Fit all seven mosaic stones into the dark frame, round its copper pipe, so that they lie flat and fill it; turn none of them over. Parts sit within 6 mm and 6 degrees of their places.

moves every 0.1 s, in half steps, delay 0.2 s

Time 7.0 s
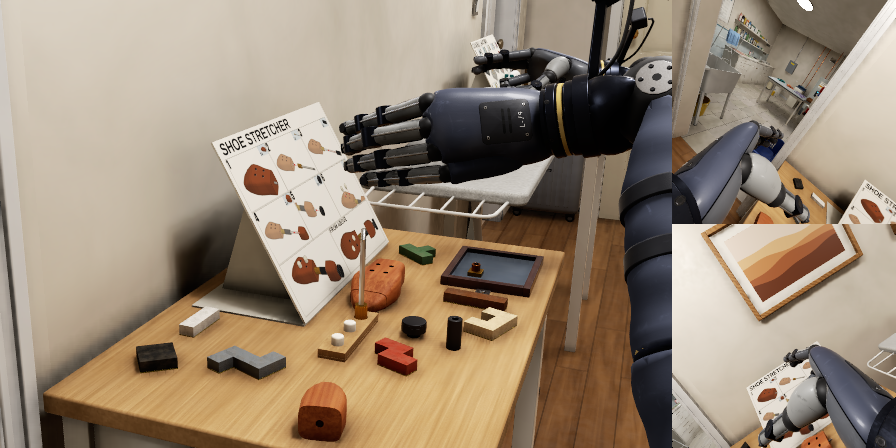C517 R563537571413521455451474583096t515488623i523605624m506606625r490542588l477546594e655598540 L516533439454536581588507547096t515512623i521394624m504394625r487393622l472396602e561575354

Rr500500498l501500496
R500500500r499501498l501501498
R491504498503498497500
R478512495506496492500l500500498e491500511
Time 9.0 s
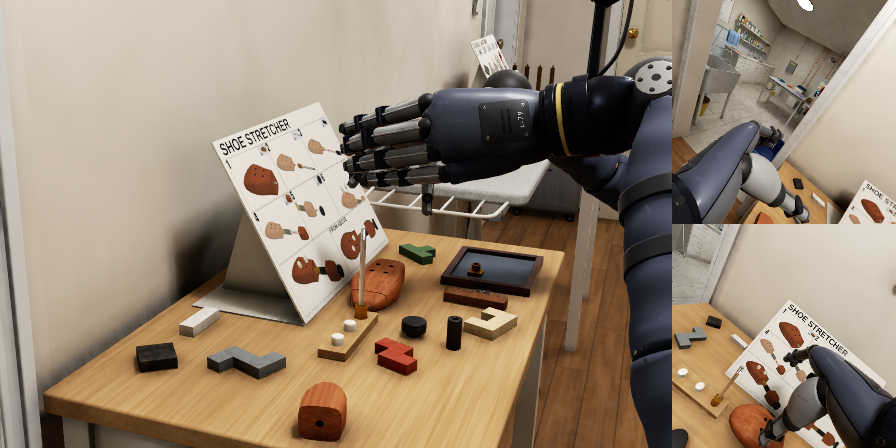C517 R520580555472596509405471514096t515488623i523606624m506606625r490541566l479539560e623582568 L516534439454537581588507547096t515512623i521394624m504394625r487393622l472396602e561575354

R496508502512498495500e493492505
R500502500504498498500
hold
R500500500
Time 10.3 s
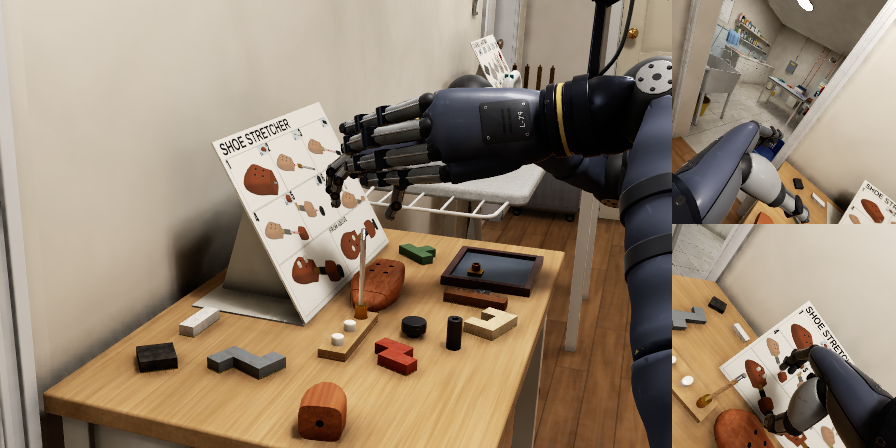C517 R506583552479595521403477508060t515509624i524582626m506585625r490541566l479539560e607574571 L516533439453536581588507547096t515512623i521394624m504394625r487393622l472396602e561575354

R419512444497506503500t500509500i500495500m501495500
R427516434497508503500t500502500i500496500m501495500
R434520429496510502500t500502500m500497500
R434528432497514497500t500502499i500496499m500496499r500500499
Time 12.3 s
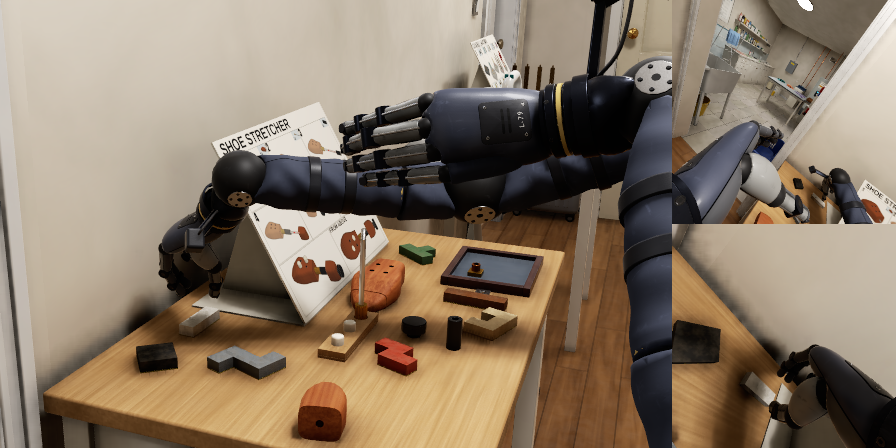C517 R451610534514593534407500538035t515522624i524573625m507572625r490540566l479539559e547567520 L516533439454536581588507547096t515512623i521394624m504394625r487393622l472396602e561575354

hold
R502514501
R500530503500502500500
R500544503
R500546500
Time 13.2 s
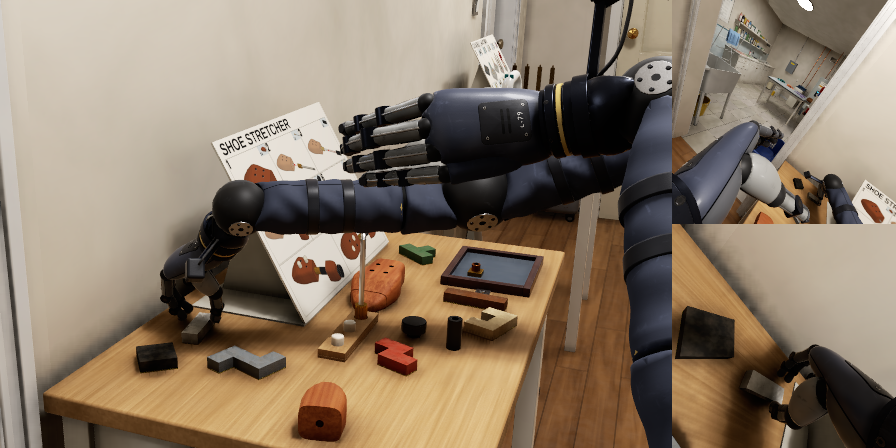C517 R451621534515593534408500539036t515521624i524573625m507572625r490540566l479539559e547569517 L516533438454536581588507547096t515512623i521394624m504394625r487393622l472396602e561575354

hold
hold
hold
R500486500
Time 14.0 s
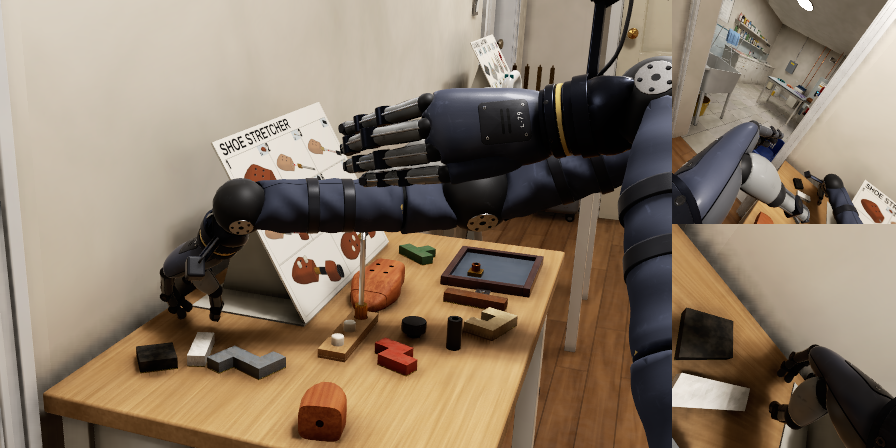C517 R451618534514593534408500538036t515521624i524573625m507572625r490540566l479539559e547569518 L516533439454536581588507547096t515512623i521394624m504394625r487393622l472396602e561575354

R508476452496468505500
R507488454500468500500
R503498459504474495500
R503510468504482493500r500500501
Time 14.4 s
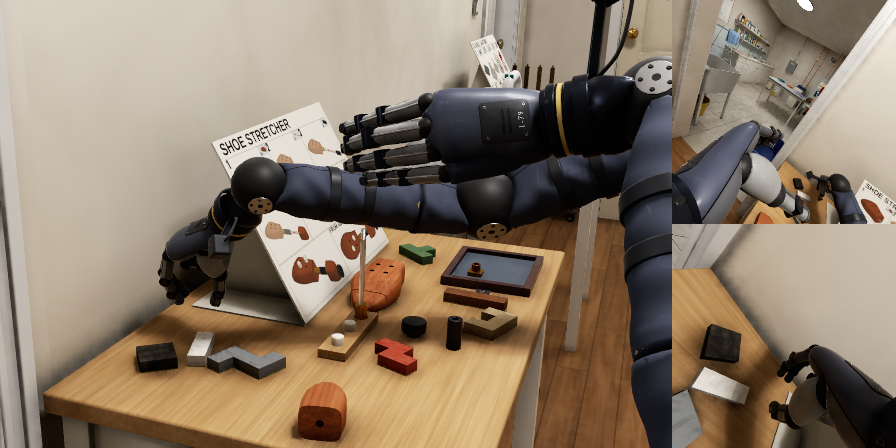C517 R452610525502594533402496518036t515522624i524573625m507572625r490540566l479539559e553575525 L516533439454536581588507547096t515512623i521394624m504394625r487393622l472396602e561575354

R502514476502486494500
R502514488503492497500
R501514496
R500510500
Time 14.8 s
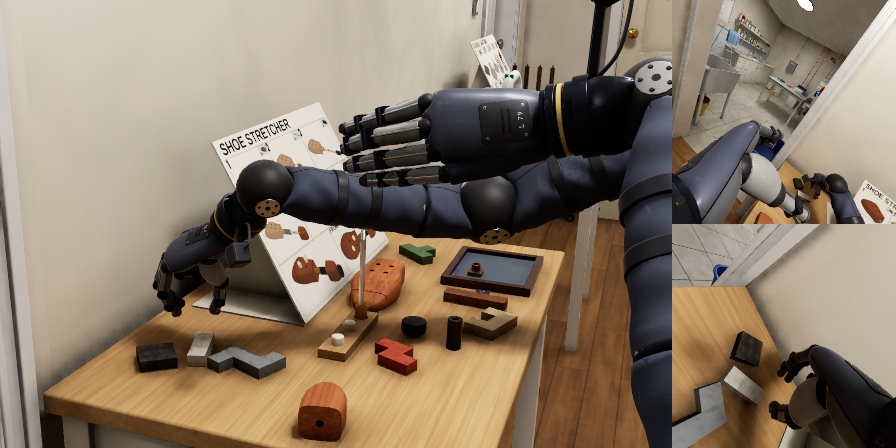C517 R453612519501593536400500505036t515522624i524573625m507572625r490540566l479539560e553576524 L516533438454536581588507547096t515512623i521394624m504394625r487393622l472396602e561575354

hold
R500500500
hold
R500500500
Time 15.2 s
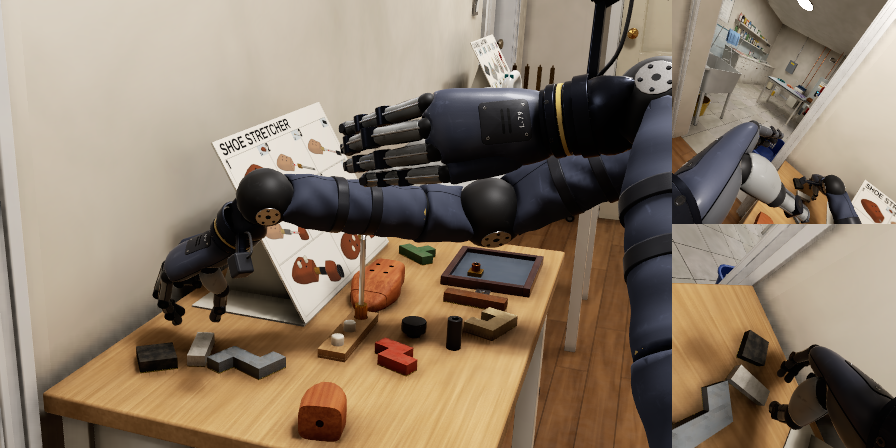C517 R453614519502593537400500504036t515522624i524573625m507572625r490540566l479539560e553576523 L516533439454536581588507547096t515512623i521394624m504394625r487393622l472396602e561575354

hold
R501498498
R504492493499500502500
R507486485497498503500
R511490478499498502500
R512500473501498498500e500502497
R508508478503500497500e498500496
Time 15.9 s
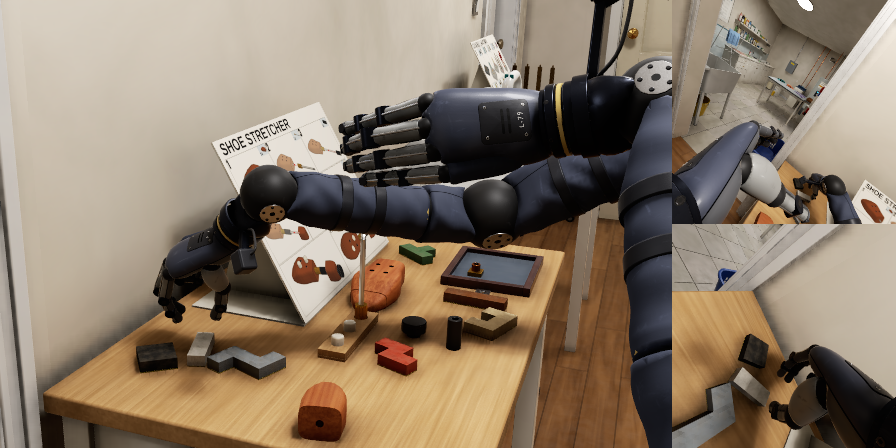C517 R454612517500593536400498504036t515522624i524573625m507572625r490540566l479539560e553577524 L516533439454536581588507547096t515512623i521394624m504394625r487393622l472396602e561575354

R503510490
R501508498
R502504501
hold
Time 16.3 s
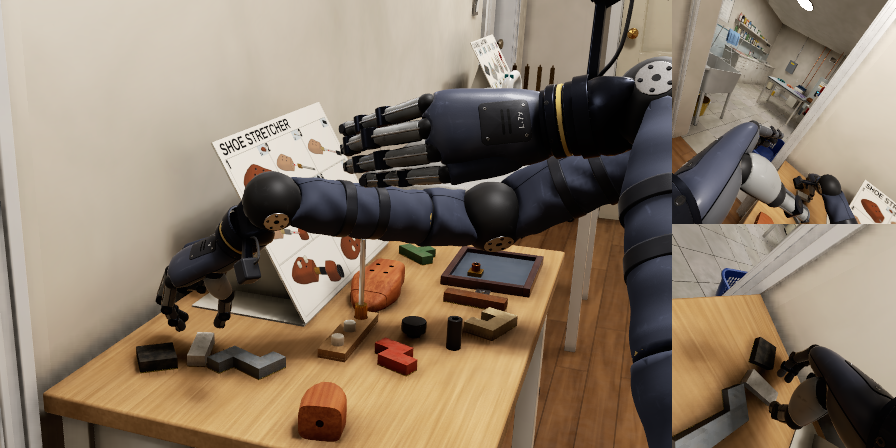C517 R455614513501593537400500504036t515522624i524573625m507572625r490540566l479539560e553578523 L516533438454536581588507547096t515512623i521394624m504394625r487393622l472396602e561575354

R500500500
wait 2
R500510500500498500500
R502520501
R502530501
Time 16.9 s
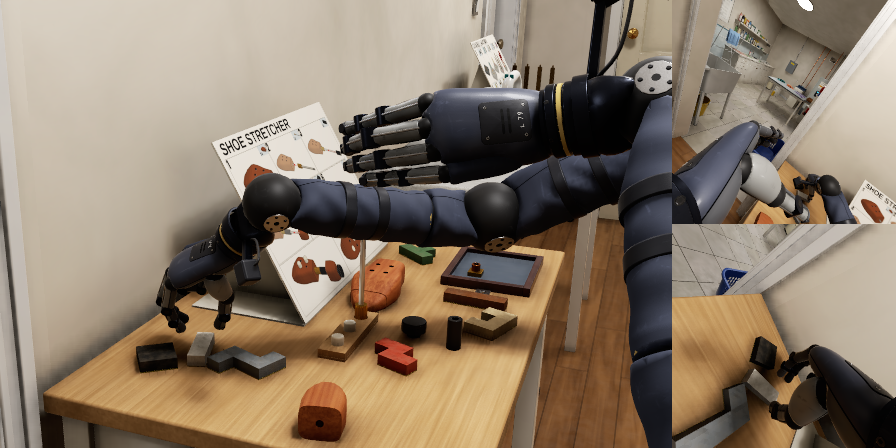C517 R455614513501593537400500504036t515522624i524573625m507572625r490540566l479539560e553578523 L516533438454536581588507547096t515512623i521394624m504394625r487393622l472396602e561575354

R500530500
R500522500
R500512500
hold
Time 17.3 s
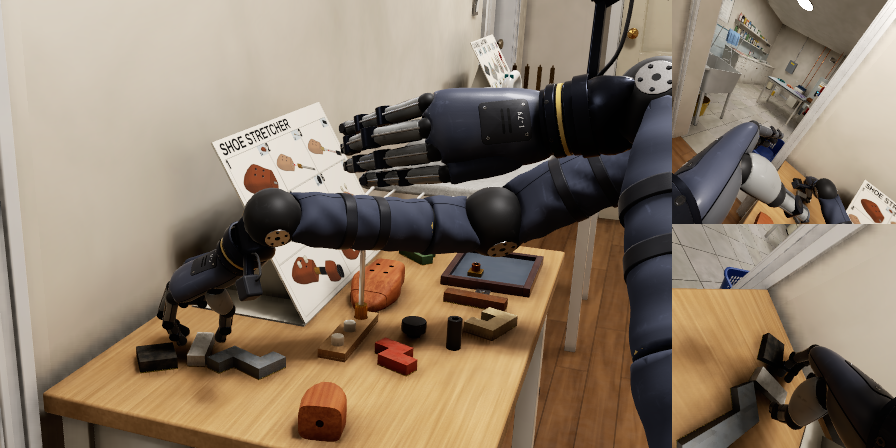C517 R455620513501593537400500503036t515522624i524573625m507572625r490540566l479539560e554580522 L516533439454536581588507547096t515512623i521394624m504394625r487393622l472396602e561575354

R500504500
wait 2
Rt500504500i500496500m500496500
Rt500505500m500495500
R502504501500500497500i500495500m500495500
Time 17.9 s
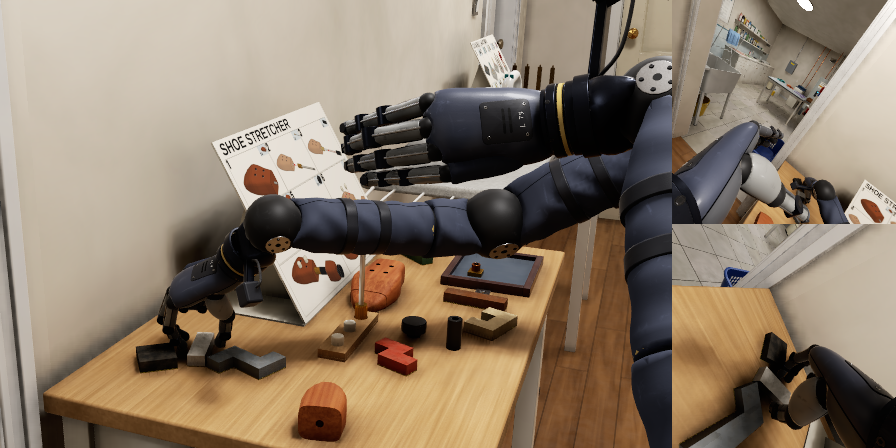C517 R455621513500593537400499503035t515522624i523572625m507572625r490540566l479539560e555580522 L516533439454536581588507547096t515512623i521394624m504394625r487393622l472396602e561575354

Rt500504500i500495500m500495500
Rt500504500i500495500m500495500
Rt500504500i500495500m500495500
Rt499500500i500499500m500499500
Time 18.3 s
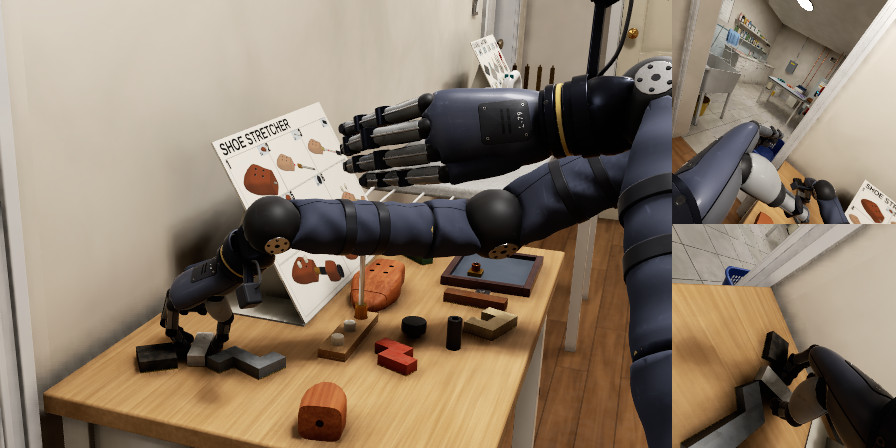C517 R455621513501593536400500503023t515527624i523565625m507565625r490540566l479539560e554580522 L516533439454536581588507547096t515512623i521394624m504394625r487393622l472396602e561575354

Rt501511497i499495499m499495498r500500498l500500499
Rt502522492i499490496m499490495r500500497l500500497
Rt503530488i498486494m499486493l501500497
Rt503528489i498486495r500500497
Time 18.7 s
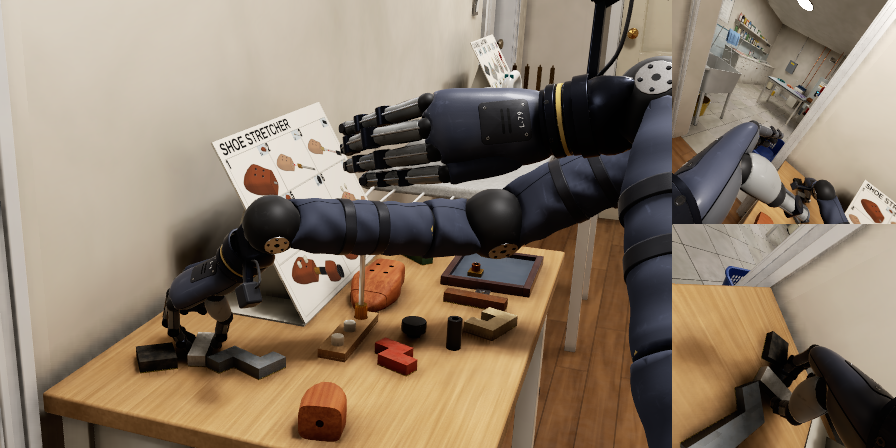C517 R455621513502593536400501503019t515529624i523563626m506563625r490540565l478539558e554580522 L516533439454536581588507547096t515512623i521394624m504394625r487393622l472396602e561575354

Rt502528489i498485495m499486494r500500497l501501498
Rl501501498
Rm500486494r500500497l500500498
Rl500500498
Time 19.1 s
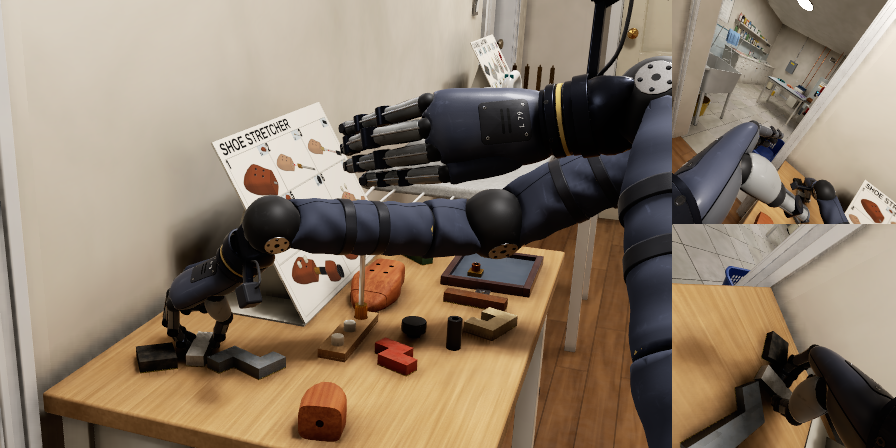C517 R455621513501593536400501503018t515530624i523563625m505563625r490540561l479540555e554580522 L516533439454536581588507547096t515512623i521394624m504394625r487393622l472396602e561575354

hold
R500496500r500501497l500501498
R500484500
R500470500
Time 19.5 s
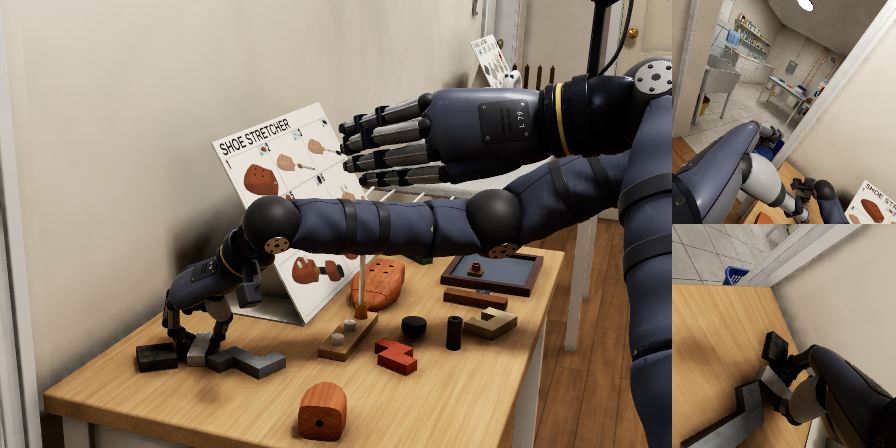C517 R455621513501593537400501503018t515530624i524563625m507563625r490540559l479540553e554580522 L516533439454536581588507547096t515512623i521394624m504394625r487393622l472396602e561575354

R503450503r500501499l500501499
R508432506499500502500
R521416515495502506500
R539410528492504509500t503528489r499501499
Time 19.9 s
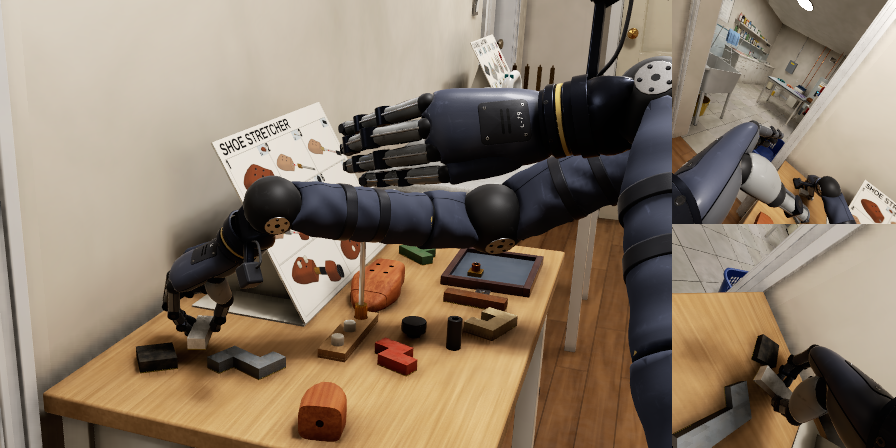C517 R456611514501593536400500503018t515530624i524563625m507563625r490542557l478541552e554578525 L516533439454536581588507547096t515512623i521394624m504394625r487393622l472396602e561575354

R555416540490506512500
R566426549487506513500
R574438558486506514500e560508578
R578448562484508516500e570506582
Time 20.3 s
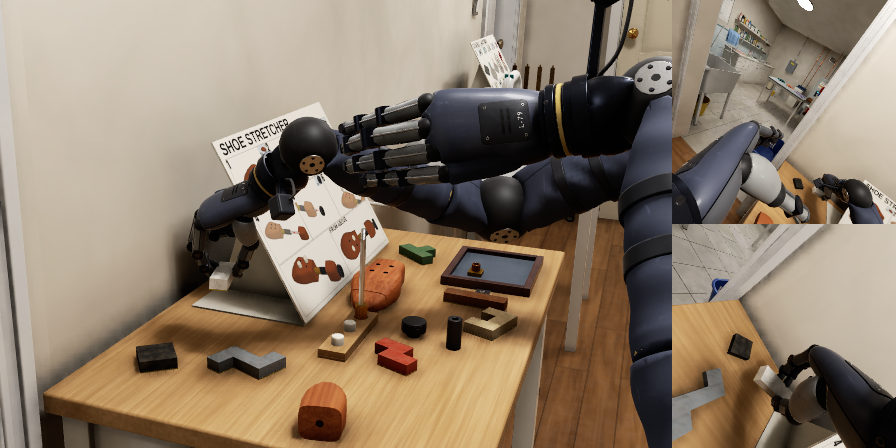C517 R465595520494595530401492506018t515530624i524563625m507563625r490542556l478542551e559578534 L516533439454536581588507547096t515512623i521394624m504394625r487393622l472396602e561575354

R583458566484508516500
R584464567484508516500
R585472570486508514500
R586478572487506513500
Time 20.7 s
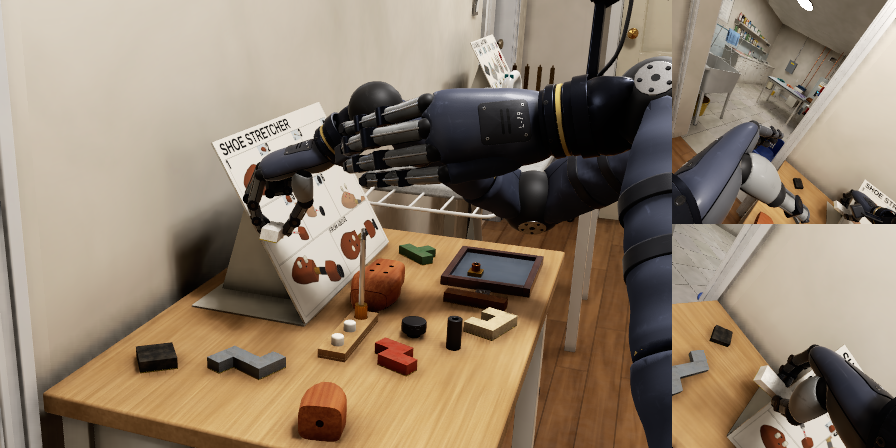C517 R484583536482597519403479514018t515530624i524563625m507563625r489542556l478542551e579580555 L516533439454536581588507547096t515512623i521394624m504394625r487393622l472396602e561575354

R586484572490506512500
R586488572492506509500e610494542
R586494569496506505500e605504524
R586500569499506502500e597514505
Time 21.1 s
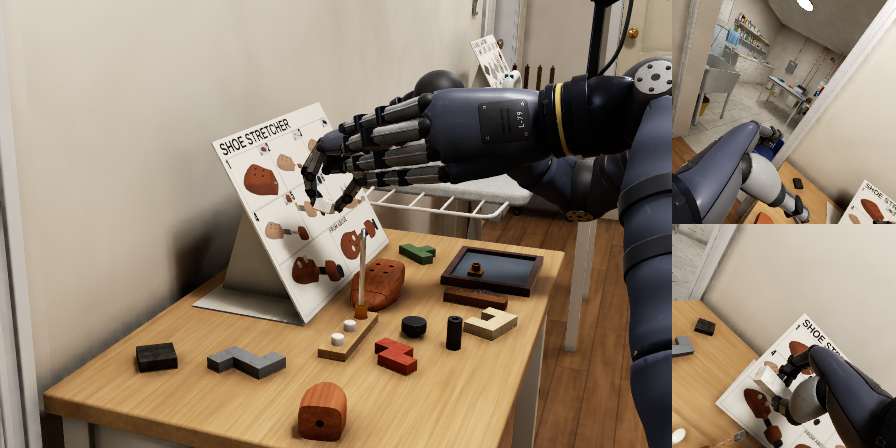C517 R502579551473596512406471520018t515530624i524563625m507563625r489542556l478542551e603579567 L516533439454536581588507547096t515512623i521394624m504394625r487393622l472396602e561575354

R586506569501506498500
R588512566502506494500
R589516561506506489500
R589520558509508486500
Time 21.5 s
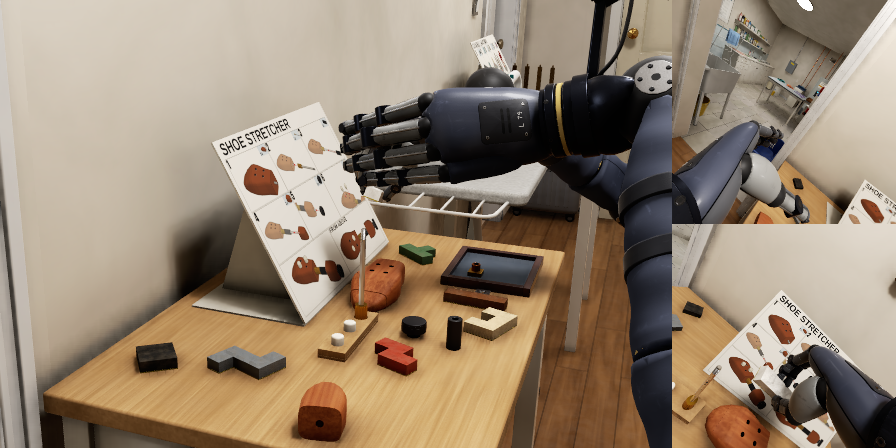C517 R519579564473595513407470523018t515530624i524563625m507563625r489542556l478542551e619582567 L516533439454536581588507547096t515512623i521394624m504394625r487393622l472396602e561575354

R590526554510508482500
R593530548511506481500
R595532545511506481500
R595536542509508479500
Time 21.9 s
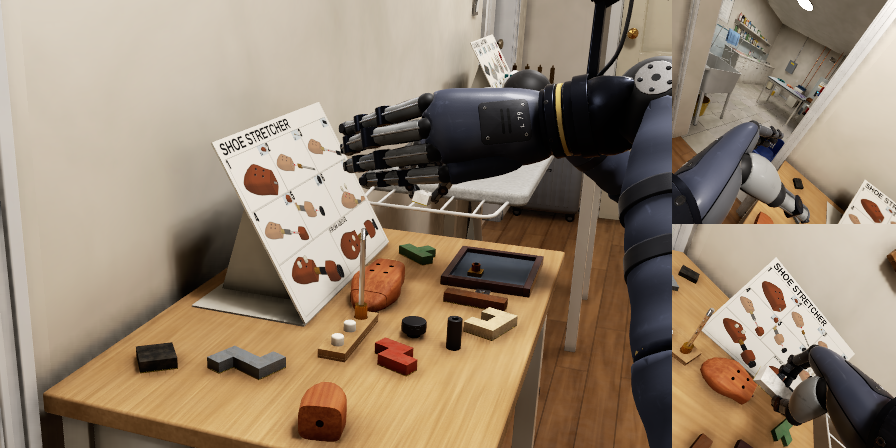C517 R539584576484596520406479526018t515530624i524563625m507563625r489542556l478542551e634587562 L516533439454536581588507547096t515512623i521394624m504394625r487393622l472396602e561575354

R596540538509508479500
R594542534509508479500
R594546528507506482500
R590550526507506485500
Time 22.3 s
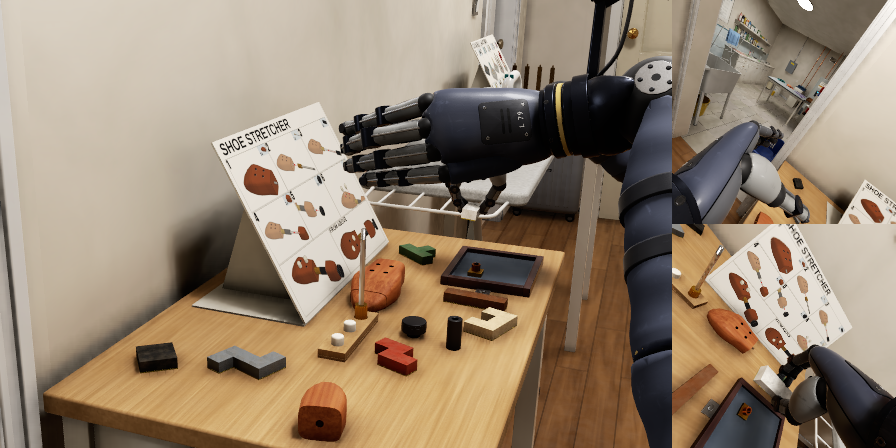C517 R563593586501596529405492530018t515530624i524563625m507563625r489542556l478542551e652589553 L516533439454536581588507547096t515512623i521394624m504394625r487393622l472396602e561575354

R576550521507506488500
R558548514505504491500
R536546507
R519540503500502497500
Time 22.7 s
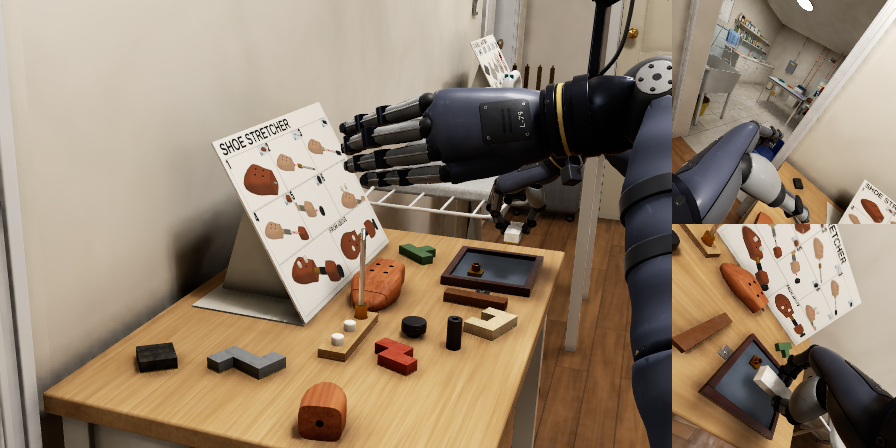C517 R578603590509594533406498533018t515530624i524563625m507563625r489542556l478542551e663591544 L516533439454536581588507547096t515512623i521394624m504394625r487393622l472396602e561575354

R507528501501502498500
R502518501
R500510500
R500504500
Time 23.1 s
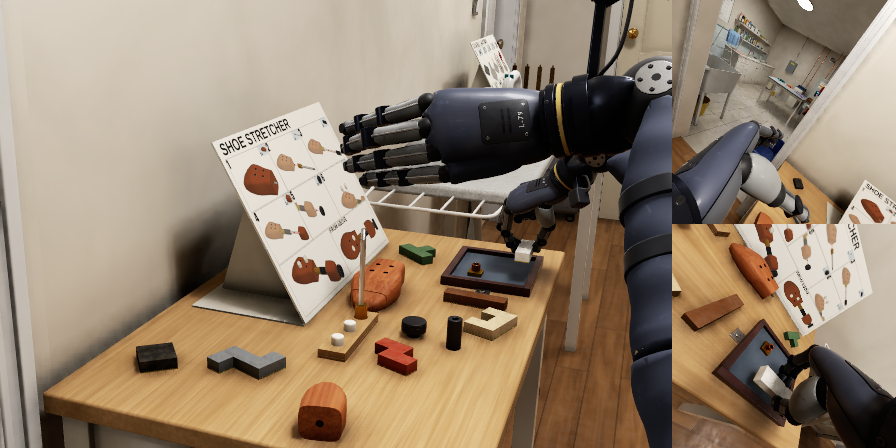C517 R582610591512593534406499534018t515530624i524563625m507563625r489542556l478542551e667592537 L516533439454536581588507547096t515512623i521394624m504394625r487393622l472396602e561575354

hold
hold
R500512497
R498524496500502500500
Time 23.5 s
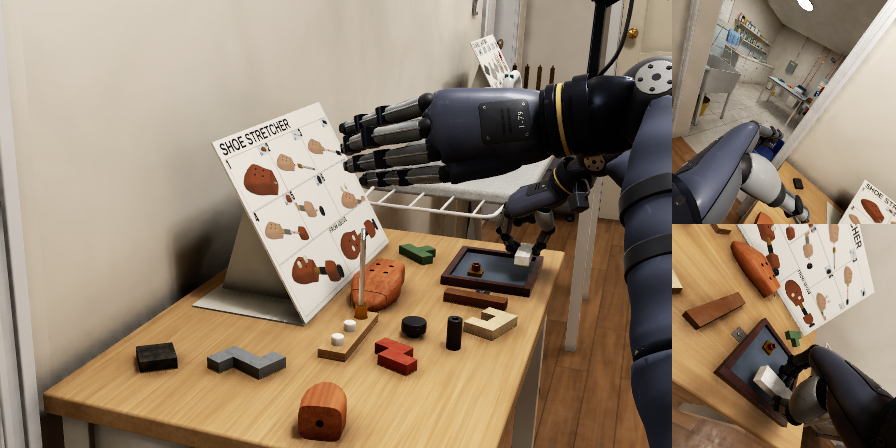C517 R582611591512593534406499534018t515530624i524563625m507563625r489542556l478542551e667592536 L516533439454536581588507547096t515512623i521394624m504394625r487393622l472396602e561575354

R496524499
R493516502
R494512501
R498512499
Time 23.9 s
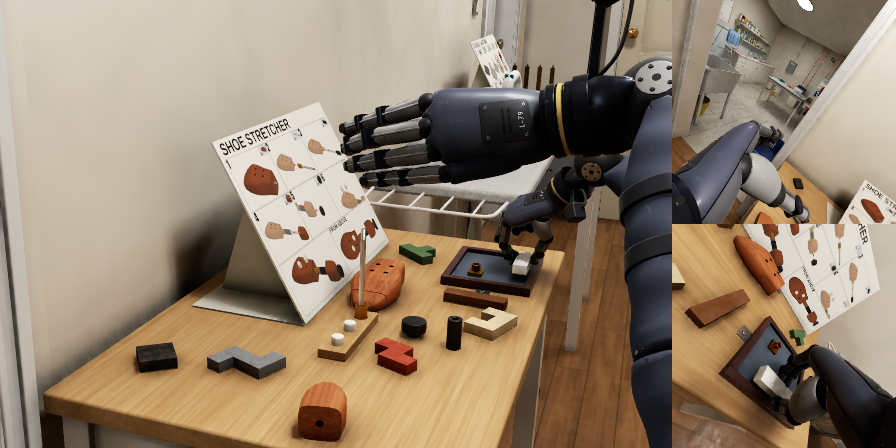C517 R582616591512593534406499535018t515530624i524563625m507563625r489542556l478542551e667594534 L516533439454536581588507547096t515512623i521394624m504394625r487393622l472396602e561575354

R503510500
R504508498
R505506497
R507504498
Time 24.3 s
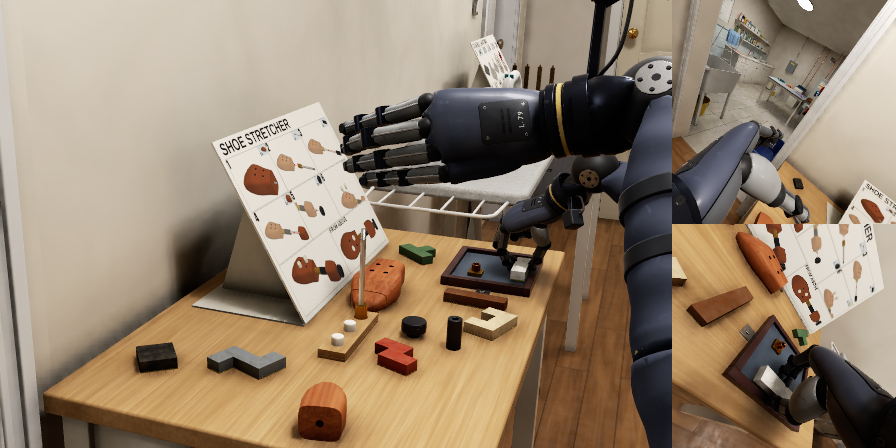C517 R581618591512593534406499535018t515530624i524563625m507563625r489542556l478542551e666594533 L516533439454536581588507547096t515512623i521394624m504394625r487393622l472396602e561575354

Rt505528490r500501499
hold
hold
Rt502514496i499492498m499492497
Rt499500500i500499500m500499500r500499500
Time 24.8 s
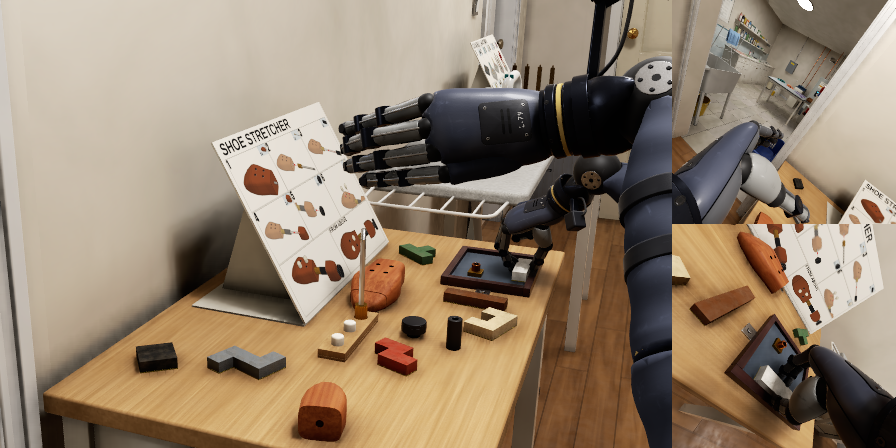C517 R582618591512593534406499535018t515530624i524563625m507563625r490543556l478542551e667594533 L516533438454536581588507547096t515512623i521394624m504394625r487393622l472396602e561575354

Rt500498500i500501500m500501500
Rt500497500i500502500m500502500
Rt500496499i500503499m500503499
Rt500494500i500504499m500504499r500499502l500499501
